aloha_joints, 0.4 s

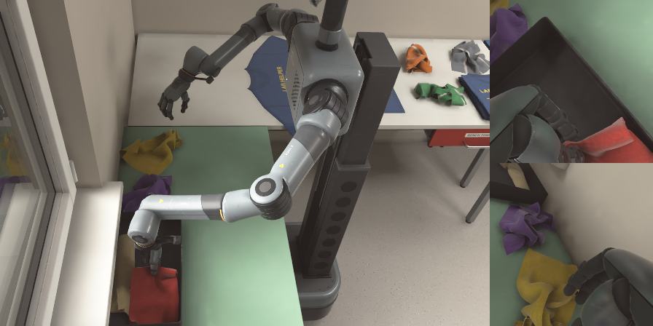R joints 12 70 -39 123 48 -44 18, 499 -215 935, 0 1 -100, 82 58 1, 40, tips 17 18 123, 26 75 125, 6 75 125, -15 75 121. L joints 45 62 -63 74 90 -64 -74, 559 414 854, 1 45 -89, -1 89 45, 0, tips 16 -37 124, 24 -51 124, 6 -50 125, -13 -48 121. Torso joints 756. Base. Camera 455 1203 2133, -12 -69 -72, -99 9 8
[0.784, 1.083, -1.105, 1.288, 1.570, -1.123, -1.299, 0.00, 0.016, -0.037, 0.124, 0.024, -0.051, 0.124, 0.006, -0.050, 0.125, -0.013, -0.048, 0.121, 0.208, 1.214, -0.677, 2.150, 0.837, -0.767, 0.321, 0.42, 0.017, 0.018, 0.123, 0.026, 0.075, 0.125, 0.006, 0.075, 0.125, -0.015, 0.075, 0.121, 0.756, 0.000, 0.000, 0.000]

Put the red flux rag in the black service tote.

[0.781, 1.027, -1.141, 1.279, 1.497, -1.092, -1.235, 0.00, 0.021, -0.068, 0.109, 0.023, -0.034, 0.116, 0.006, -0.039, 0.120, -0.013, -0.048, 0.121, 0.208, 1.215, -0.677, 2.151, 0.837, -0.767, 0.322, 0.42, 0.017, 0.018, 0.123, 0.026, 0.075, 0.125, 0.006, 0.076, 0.124, -0.016, 0.076, 0.121, 0.756, 0.000, 0.000, 0.000]
